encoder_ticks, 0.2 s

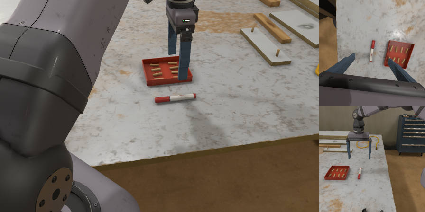R joints -15 51 61 0 67 -120, 586 145 945, 0 0 -100, 71 71 0, 128. Torso joints 829. Camera 31 -185 1342, 61 43 -66, 57 -82 -1
1875,2632,2746,2052,2816,685,128,829

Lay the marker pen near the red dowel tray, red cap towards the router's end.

done
